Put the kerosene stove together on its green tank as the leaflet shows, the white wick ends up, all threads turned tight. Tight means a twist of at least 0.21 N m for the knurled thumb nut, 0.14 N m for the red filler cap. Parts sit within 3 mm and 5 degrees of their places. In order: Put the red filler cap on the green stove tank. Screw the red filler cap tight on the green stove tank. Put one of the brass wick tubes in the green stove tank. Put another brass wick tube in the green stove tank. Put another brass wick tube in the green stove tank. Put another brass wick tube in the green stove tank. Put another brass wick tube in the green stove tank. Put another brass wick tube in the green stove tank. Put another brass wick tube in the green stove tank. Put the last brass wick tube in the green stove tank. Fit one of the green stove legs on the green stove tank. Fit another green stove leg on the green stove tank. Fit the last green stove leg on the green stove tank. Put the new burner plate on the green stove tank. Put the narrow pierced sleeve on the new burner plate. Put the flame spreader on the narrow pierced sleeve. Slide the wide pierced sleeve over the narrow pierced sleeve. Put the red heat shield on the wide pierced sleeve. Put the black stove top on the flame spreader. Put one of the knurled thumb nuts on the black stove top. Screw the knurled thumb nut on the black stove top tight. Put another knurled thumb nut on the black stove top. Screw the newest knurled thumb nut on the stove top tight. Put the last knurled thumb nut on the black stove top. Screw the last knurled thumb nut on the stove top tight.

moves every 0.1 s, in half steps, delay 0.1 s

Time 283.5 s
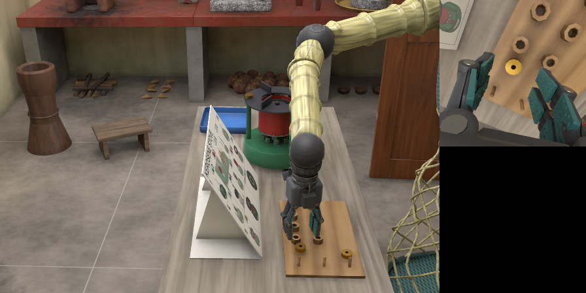C527 R551711542500600501598500519060e571623657

hold
hold
hold
R502512500500500500479
R502526500
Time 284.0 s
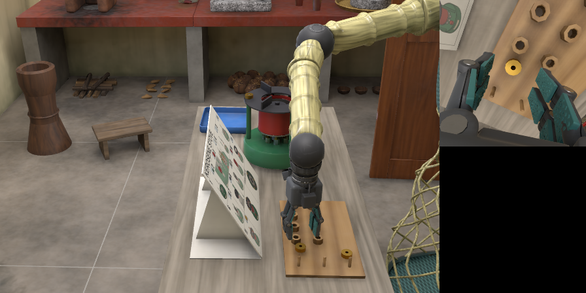C527 R551711542500600501598500519060e571623657

R502542500
R502548498
R504542497
R502530500
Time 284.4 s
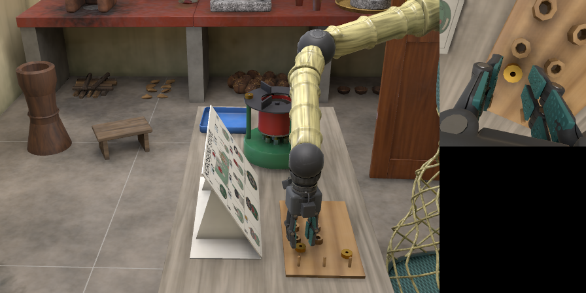C527 R551720542500600501598500518039e572628656

R500518502
R500510500
R500506500
R500502500
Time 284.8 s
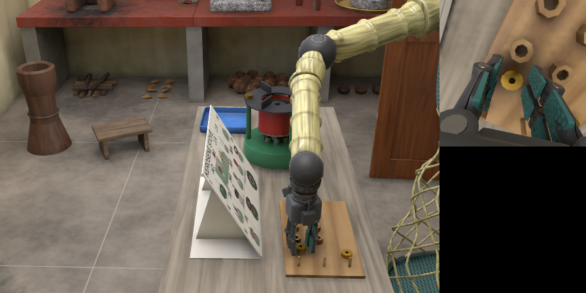C527 R552724542500600501598500518039e573631655

hold
R500498500500500500461
hold
hold
